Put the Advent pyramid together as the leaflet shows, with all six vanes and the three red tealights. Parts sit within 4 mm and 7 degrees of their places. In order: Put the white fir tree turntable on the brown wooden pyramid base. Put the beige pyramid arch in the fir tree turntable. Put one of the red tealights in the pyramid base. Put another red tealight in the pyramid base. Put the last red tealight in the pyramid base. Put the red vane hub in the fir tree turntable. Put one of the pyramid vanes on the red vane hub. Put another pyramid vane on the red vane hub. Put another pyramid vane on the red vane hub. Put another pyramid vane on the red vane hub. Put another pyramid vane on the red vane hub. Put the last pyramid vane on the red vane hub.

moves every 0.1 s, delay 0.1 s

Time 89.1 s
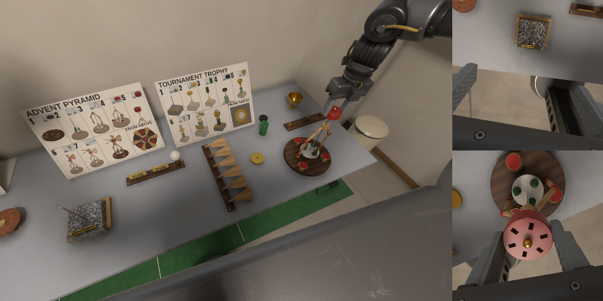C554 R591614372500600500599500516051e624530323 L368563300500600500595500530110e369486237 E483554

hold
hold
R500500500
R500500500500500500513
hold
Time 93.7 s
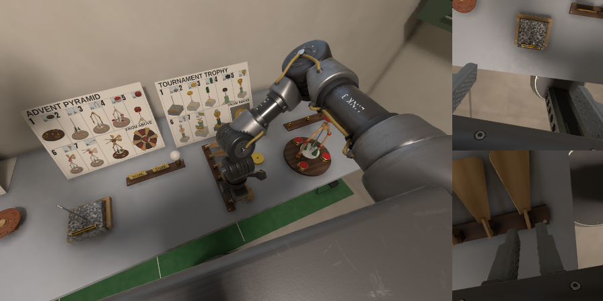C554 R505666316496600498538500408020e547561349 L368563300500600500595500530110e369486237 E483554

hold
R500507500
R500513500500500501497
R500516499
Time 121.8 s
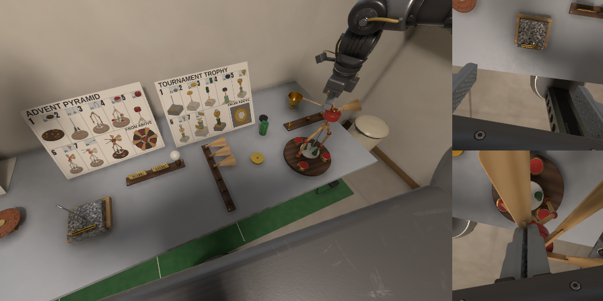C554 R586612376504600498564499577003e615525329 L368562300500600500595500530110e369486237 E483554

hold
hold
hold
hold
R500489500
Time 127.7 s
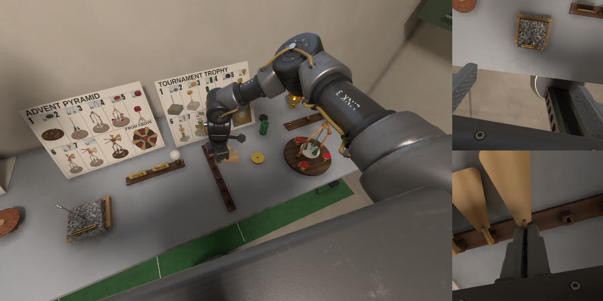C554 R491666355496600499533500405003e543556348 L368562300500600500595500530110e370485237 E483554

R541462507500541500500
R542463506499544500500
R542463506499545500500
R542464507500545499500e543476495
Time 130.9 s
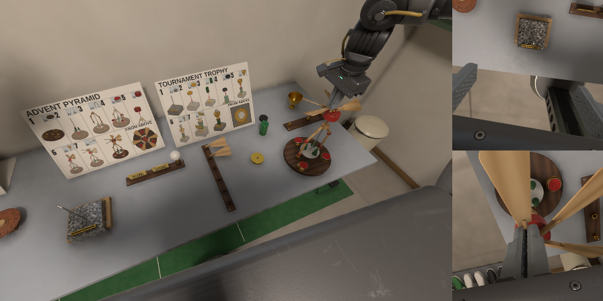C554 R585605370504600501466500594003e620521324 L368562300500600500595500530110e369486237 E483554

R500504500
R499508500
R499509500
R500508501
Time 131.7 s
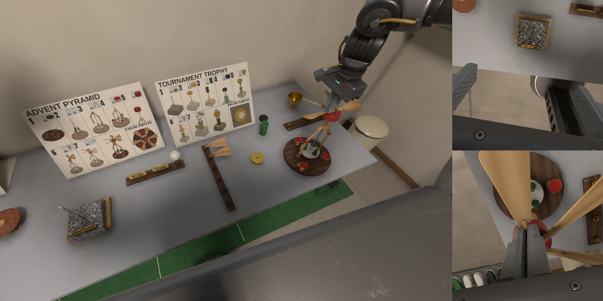C554 R585610370504600501466500594003e620523324 L368562300500600500595500530110e369486237 E483554

hold
hold
R499499500
R499499500
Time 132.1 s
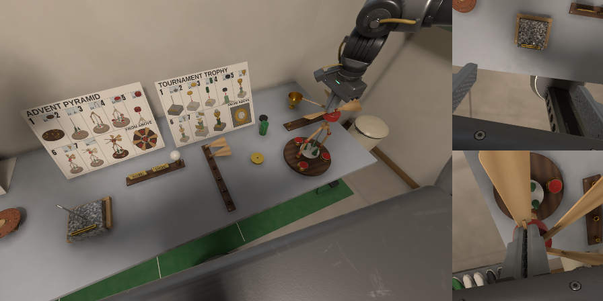C554 R585609370504600501466500594003e620523325 L368563300500600500595500530110e369486237 E483554

hold
R500499499
hold
hold
hold
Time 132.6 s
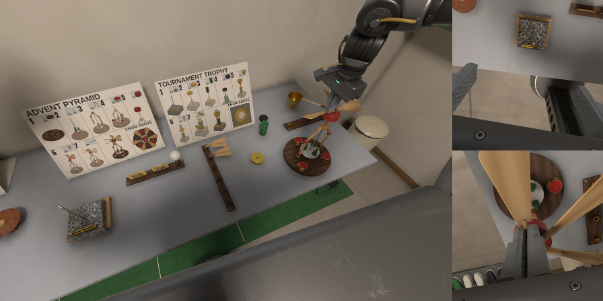C554 R585609370504600501466500594003e620523325 L368562300500600500595500530110e369486237 E483554

R500504500
R500508500
hold
R500502500500500500510
R500500500
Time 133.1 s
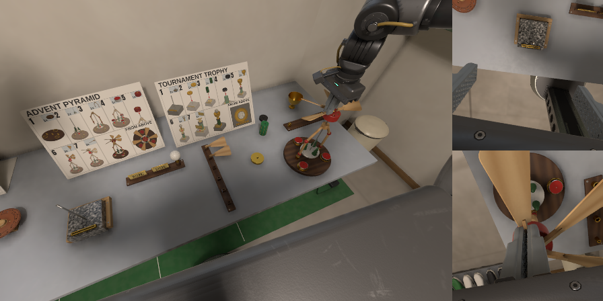C554 R585611370504600501466500594003e620524325 L368563300500600500595500530110e369486237 E483554

hold
hold
hold
hold
R500489500
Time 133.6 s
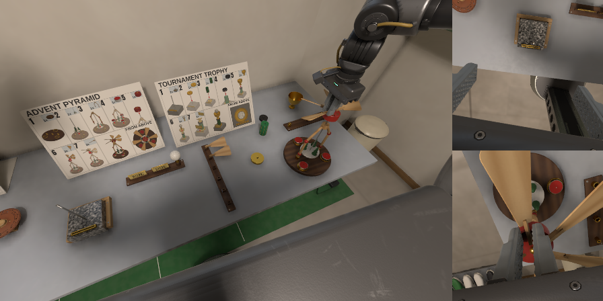C554 R585611370504600501466500594013e620524325 L368563300500600500595500530110e369486237 E483554

R496478500500498500500
R479474500501488500500e489482502
R461477499500477500503e477478509
R448486499500465500500e469481515
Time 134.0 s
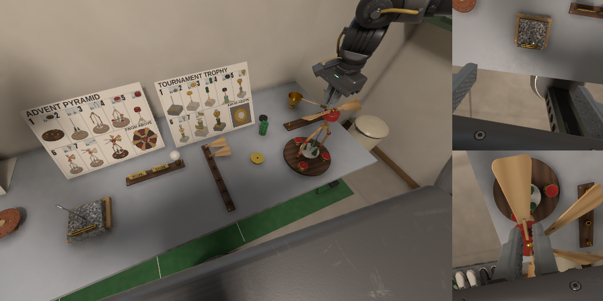C554 R582604370504600502460500592013e618520325 L368562300500600500595500530110e369486237 E483554

R442498500500458500500e465488519
R442510500500455500500e462494521
R445519500500455500500
R448526500500454500500
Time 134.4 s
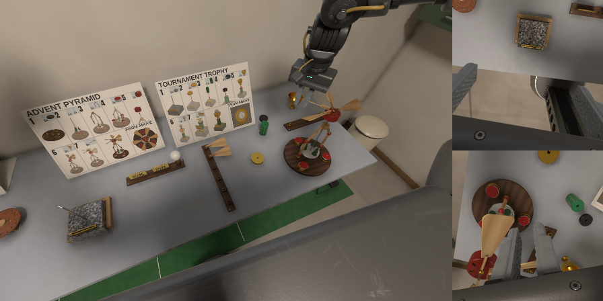C554 R556603369503600504413500549016e604514332 L368563300500600500595500530110e369486237 E483554

R449530500500454501503e464519523
R451534499499455501500e465524522
R453537499500455501500e462522519
R454538500500454501500
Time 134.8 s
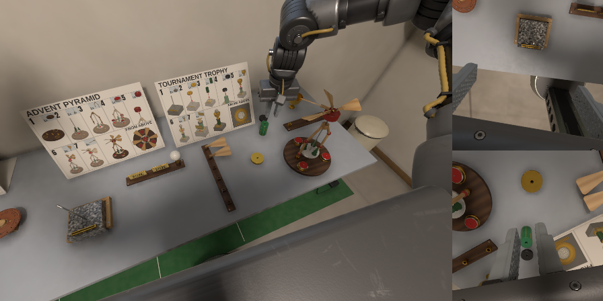C554 R535617369500600504401500485019e588520341 L368563300500600500595500530110e369486237 E483554

R455539500500454501500
R457540499500455500500
R458541499501455500500e460533511
R458542500501454501500e459533508
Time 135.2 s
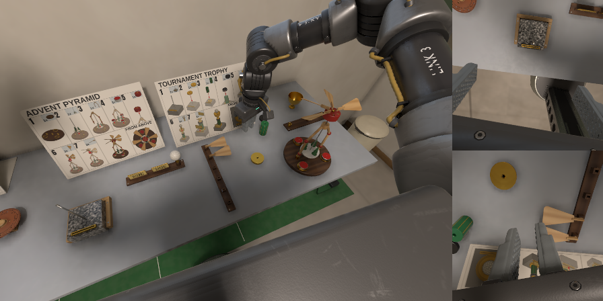C554 R517633368498600503431500427019e569529348 L368562300500600500595500530110e369486237 E483554

R459542500500454501500e456530504
R459542500500454501500e456534501
R458541499500456500500e455537499
R459539500501460500500e455538494
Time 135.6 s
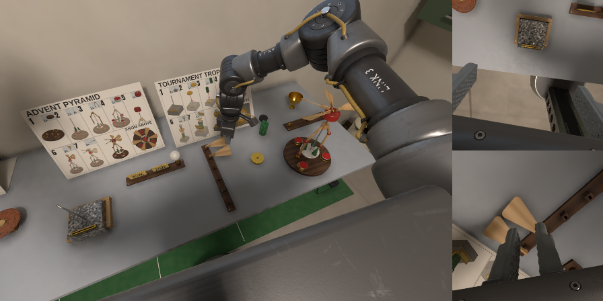C554 R499650368496600500491499400019e551543350 L368563300500600500595500530110e369486237 E483554

R462536500501465501500e459535491
R471527500501475501500e470529491
R481519500501485500500e478521492
R491509501500493500500
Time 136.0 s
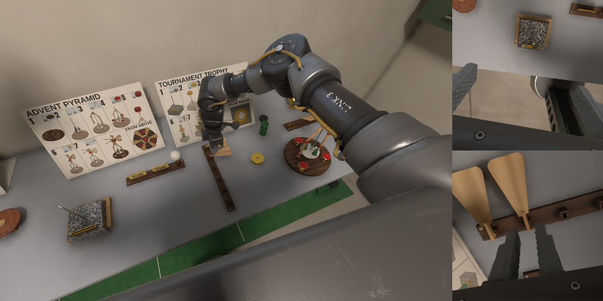C554 R485664368496600499535500406019e534557346 L368563300500600500595500530110e369486237 E483554

hold
hold
R501500500
hold
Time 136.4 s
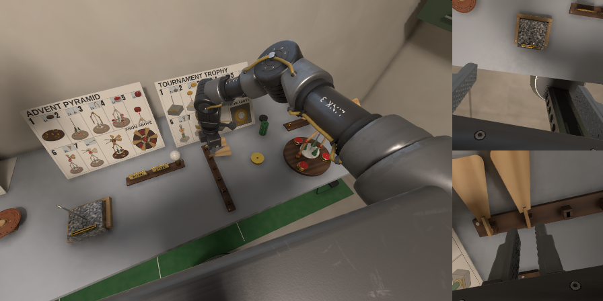C554 R483665368496600498539500408019e531560345 L368563300500600500595500530110e369486237 E483554

hold
hold
R501501501
hold
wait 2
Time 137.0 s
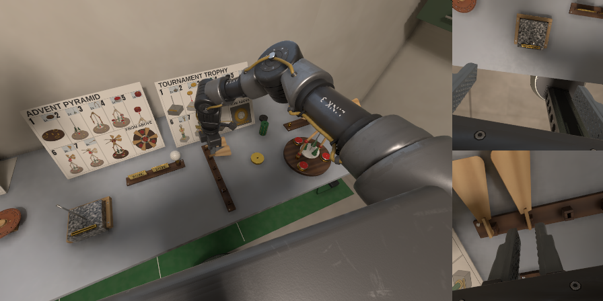C554 R483666368496600498538500408019e531560345 L368563300500600500595500530110e369486237 E483554

R500506499
R500513499
R500516499e498517497
R500514500e499515497
R500513499
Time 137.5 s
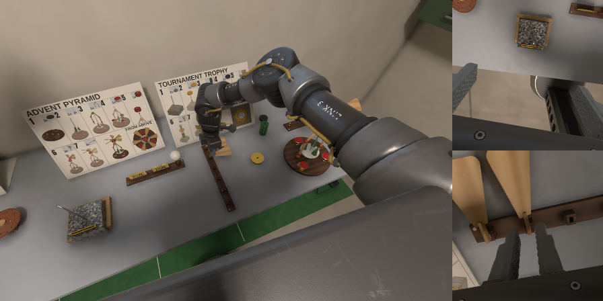C554 R483669368496600498538500408019e530564344 L368563300500600500595500530110e369486237 E483554

R500511499
R500507499
hold
hold
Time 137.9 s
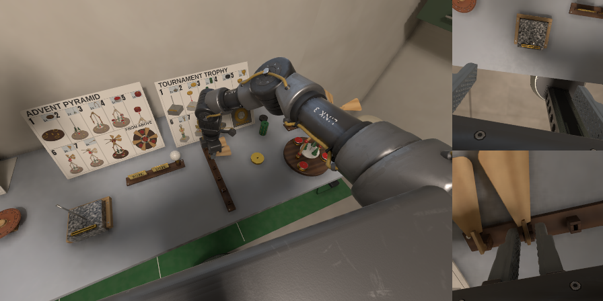C554 R483674368496600498538500408019e529568343 L368563300500600500595500530110e369486237 E483554

R500500500500500500481
hold
hold
hold
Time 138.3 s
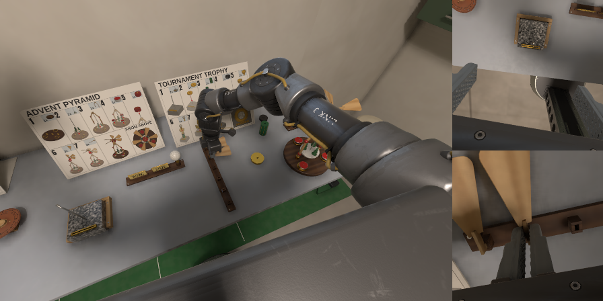C554 R483674368496600498538500408004e529568343 L368563300500600500595500530110e369486237 E483554

hold
hold
R500491500
R501481500
R504473500500501500500
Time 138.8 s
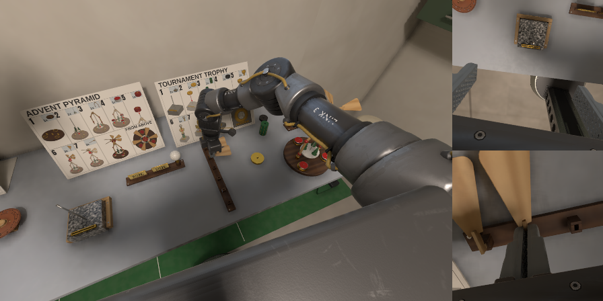C554 R483673368496600498538500408003e529567343 L368563300500600500595500530110e369486237 E483554

R509469499500503501500
R517461500500506500500
R523453500500509500500
R527448500499512500500
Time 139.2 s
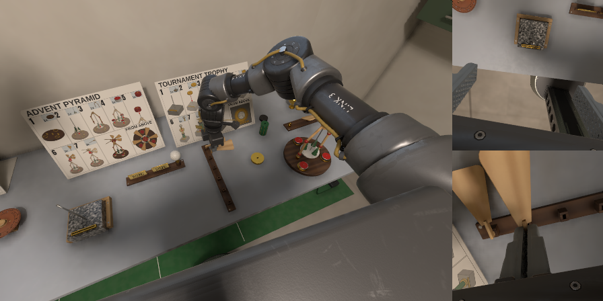C554 R487660368496600499534501406003e537557347 L368563300500600500595500530110e369486237 E483554

R530446500499513500500
R532447500499513500500
R533448500499513499500
R535450499499514499500
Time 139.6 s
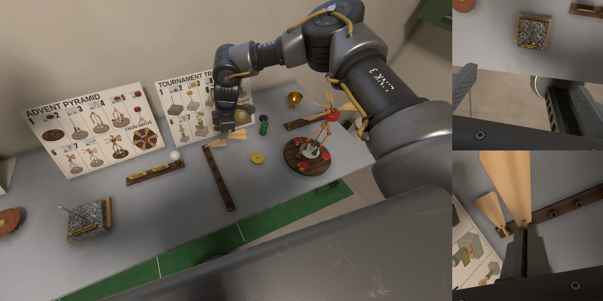C554 R497641368495600500519501402003e554541350 L368563300500600500595500530110e369486237 E483554

R537451500500514499500
R539454500500514500500e540467490
R541455500499514500500e542468487
R544457499499514500500e542470484
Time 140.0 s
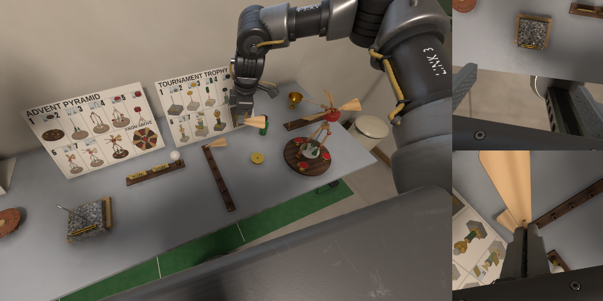C554 R514618368495600501498501400003e571528347 L368563300500600500595500530110e369486237 E483554

R547460499499513499500e540470481
R550463500499513499500e541474479
R552468500499514499500e541477476
R555473500500514500500e541480474
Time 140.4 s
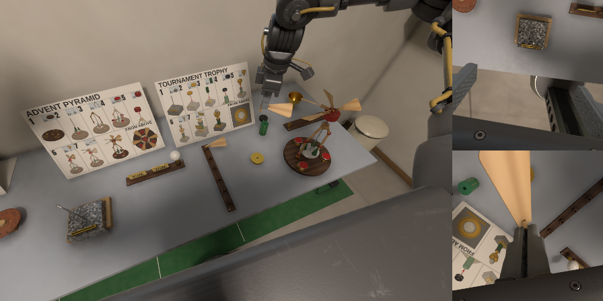C554 R533601368495600501479500402003e588516340 L368563300500600500595500530110e369486237 E483554

R557478499500514500500e542488474
R558484499500513500500e540497476
R560490499499513499500
R560497500499513499500
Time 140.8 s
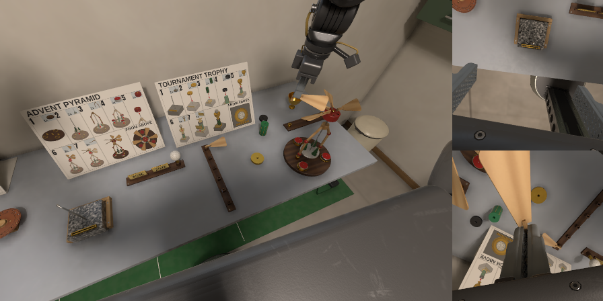C554 R556592368495600502460500409003e607511329 L368563300500600500595500530110e369486237 E483554

R561504500500514499500e535510477
R560511500500513499500e532509476
R557516500500511500500e528512479
R546520500500509500500e523517485
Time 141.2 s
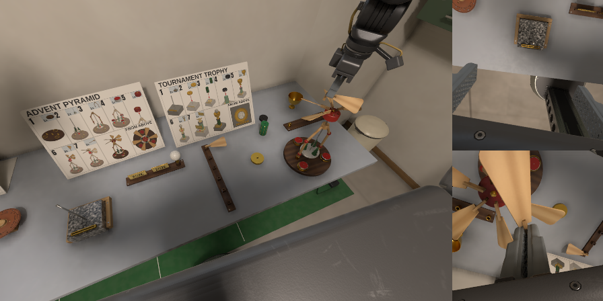C554 R581593367496600502443500418003e622515319 L368563300500600500595500530110e369486237 E483554

R533522500500506499500e517521492
R518523500
R507520501
R501512501
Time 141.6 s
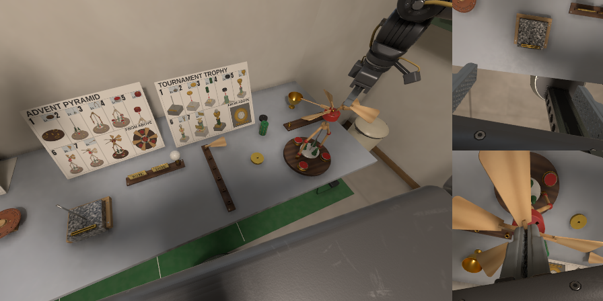C554 R596601367496600502436499423003e629522315 L368562300500600500595500530110e369486237 E483554

hold
hold
hold
R501505500
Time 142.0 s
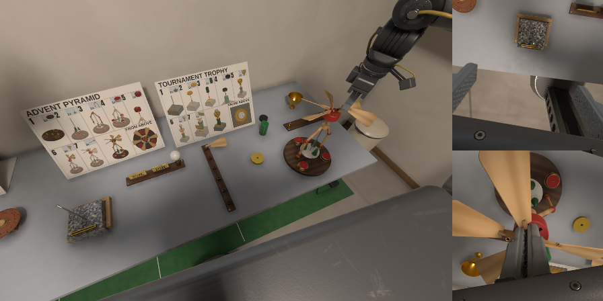C554 R596605368497600503436500423003e630524315 L368563300500600500595500530110e369486237 E483554

R502510500
R501512500
R500510500
R500506500501500500500
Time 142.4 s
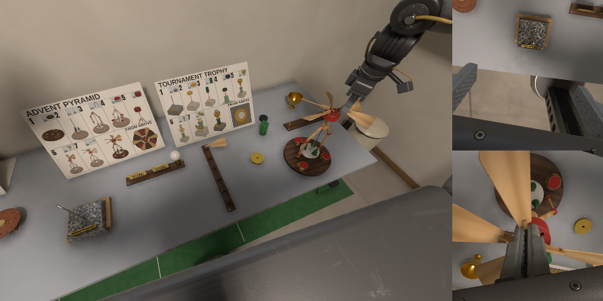C554 R597608368497600503436500423003e630525315 L368563300500600500595500530110e369486237 E483554

hold
hold
hold
R500504500
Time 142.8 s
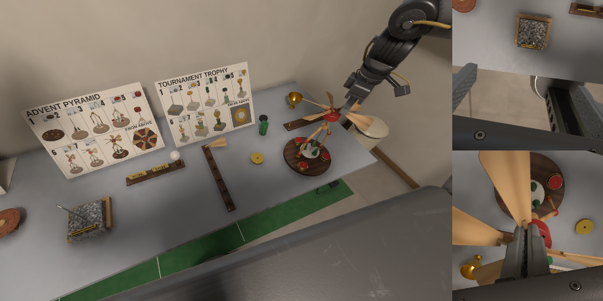C554 R597609368497600503436501423003e630526315 L368562300500600500595500530110e369486237 E483554

R500508500
R500507500
R500502500500500500510
hold
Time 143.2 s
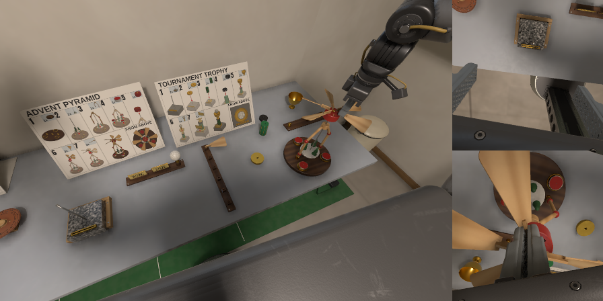C554 R597612368497600503436501423003e630527316 L368563300500600500595500530110e369486237 E483554

hold
hold
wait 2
R499489500
R496479500
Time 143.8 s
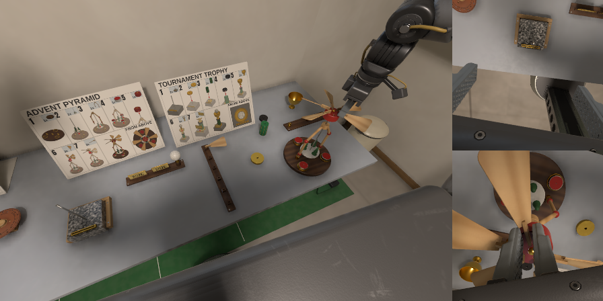C554 R597611368497600503436501423013e630527316 L368563300500600500595500530110e369486237 E483554

R480475502500497500500
R463478504500494500503
R449485506500490500500e470479521
R442493507500487500500e464481525
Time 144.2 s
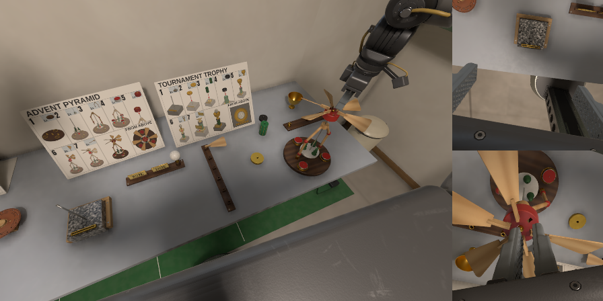C554 R589603369496600504439501421013e626522318 L368562300500600500595500530110e369486237 E483554

R440504507499486500500e461488528
R440512506499486500500e459495529
R444519506500486500500e459502528
R445524507500485501500
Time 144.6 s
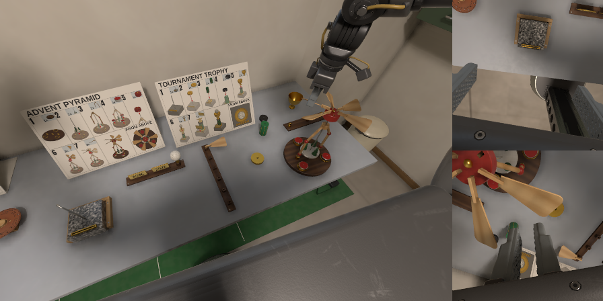C554 R568602371497600502453500412016e610516329 L368563300500600500595500530110e369486237 E483554

R447529507500485501503e460518527
R448531506500485501500e460522525
R449534506501486501500
R451535506501486501500
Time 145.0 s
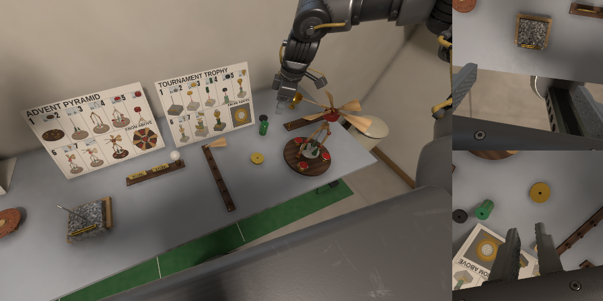C554 R545613373496600501473500404019e592522341 L368563300500600500595500530110e369486237 E483554

R452537506500486500500
R452538506500485500500
R453538506501486500500
R454538506501486501500
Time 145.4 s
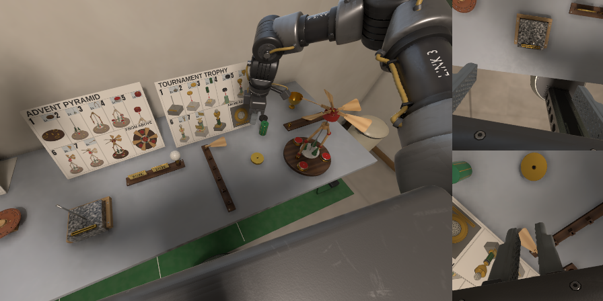C554 R521630376496600500496499400019e571532348 L368563300500600500595500530110e369486237 E483554

R454539506501485501500
R455540506501485500500
R455539506501486500500
R455538506501486500500e446539490
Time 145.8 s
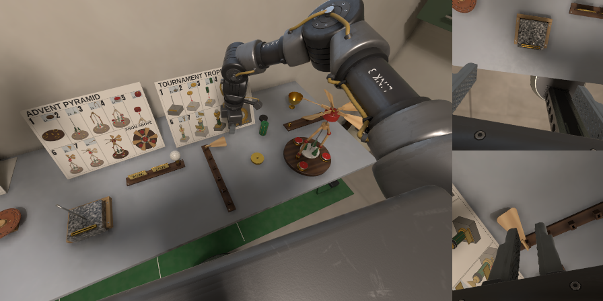C554 R504644378496600499515500401019e549544350 L368563300500600500595500530110e369486237 E483554

R457536506501488500500e446541485
R461532506500490500500e447542478
R471524505501493500500e457534479
R480516503501496500500
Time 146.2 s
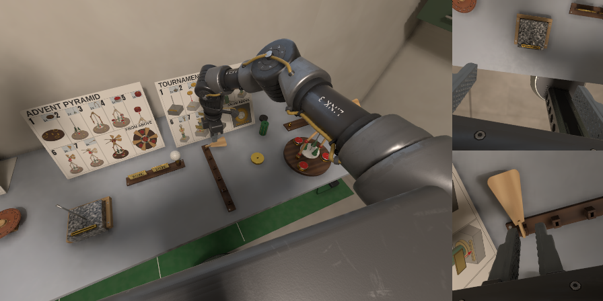C554 R483661380496600498534499406019e526561343 L368562300500600500595500530110e369486237 E483554

R490508503501498501500
hold
hold
hold
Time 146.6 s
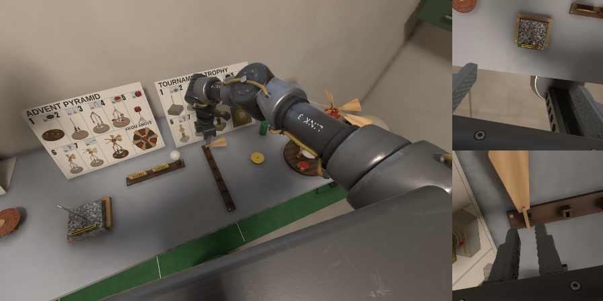C554 R478665381496600498538500408019e518568338 L368563300500600500595500530110e369486237 E483554

hold
hold
hold
R500499500
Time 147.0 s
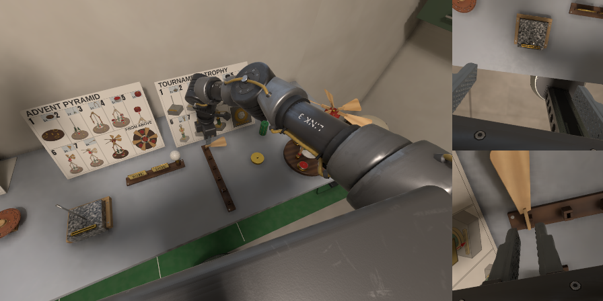C554 R478665381496600498538500408019e518567338 L368562300500600500595500530110e369486237 E483554

hold
hold
hold
R500506500
R500513500
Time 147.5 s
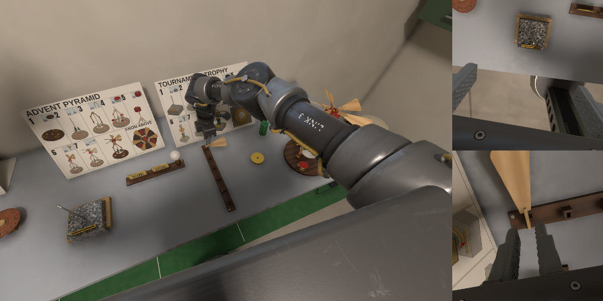C554 R478665381495600499538500408019e518567338 L368562300500600500595500530110e369486237 E483554

R500517499
R499516499
R500514500
R500511500
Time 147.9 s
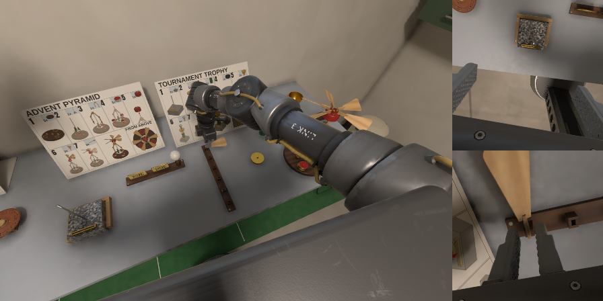C554 R478672381496600498538500408019e515573335 L368562300500600500595500530110e369486237 E483554

R500506500
hold
hold
R500500500500500499481
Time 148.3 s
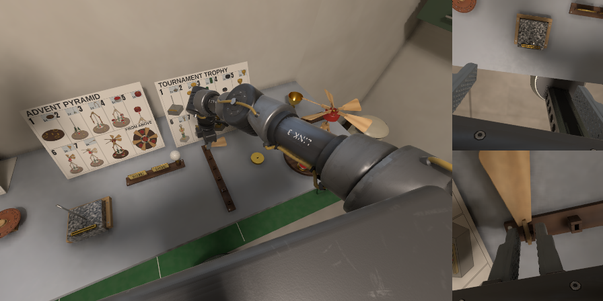C554 R478674381496600498538500408019e513577333 L368562300500600500595500530110e369486237 E483554

hold
R500500500500500500500
hold
hold
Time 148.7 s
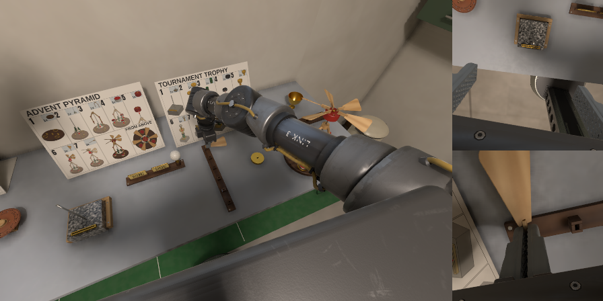C554 R478674381496600498538500408003e513577333 L368562300500600500595500530110e369486237 E483554

hold
hold
hold
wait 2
R501492499
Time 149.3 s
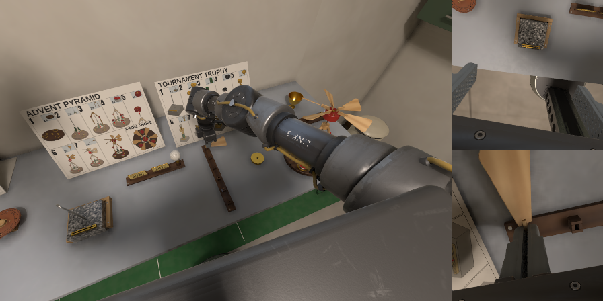C554 R478674381496600498538500408003e513577333 L368562300500600500595500530110e369486237 E483554

R502482499500501500500
R506473499500503500500
R512468498500507500500
R518459497500513500500
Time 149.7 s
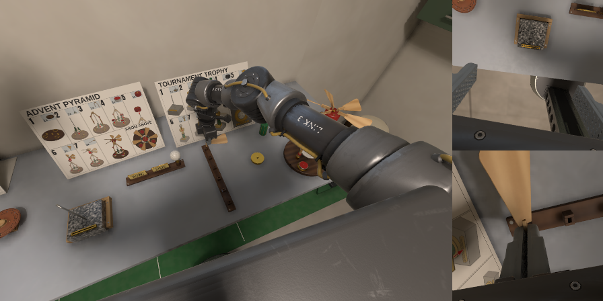C554 R479668380496600499536500407003e518570338 L368563300500600500595500530110e369486237 E483554

R525451497499520500500
R530447496499525500500
R534447495499527500500
R537449494499528500500
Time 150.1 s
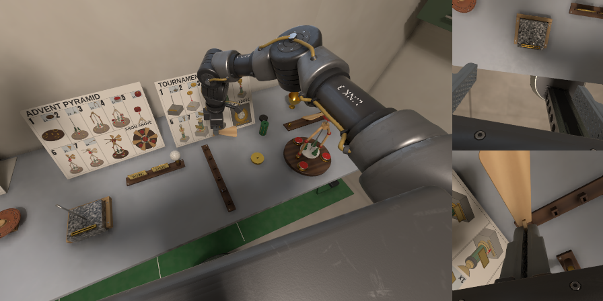C554 R490646379495600501506501400003e537554347 L368562300500600500595500530110e369486237 E483554

R540450494499529500500e549463504
R543453494499529500500e547462500
R545455493499529499500e545462496
R548458493499529499500e544461492
